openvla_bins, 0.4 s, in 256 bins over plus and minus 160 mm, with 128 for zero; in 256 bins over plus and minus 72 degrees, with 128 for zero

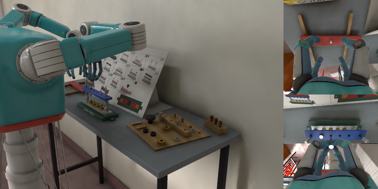R -218 -74 1312, 1 95 33, -13 32 -94, 9, tips 0 -10 123, 12 0 123, 0 13 123, -11 0 123. L -362 -110 1636, 1 95 32, 98 6 -20, 70, tips 0 42 124, 42 0 123, 0 -42 123, -42 0 124. Base. Camera 506, -1 -95 -32

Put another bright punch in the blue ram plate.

128 139 134 128 128 128 0 128 128 128 128 128 128 128 128 128 128 128 128 128 128 128 128 128 128 142 128 128 128 128 128 128 128 128 128 128 128 128 128 128 128
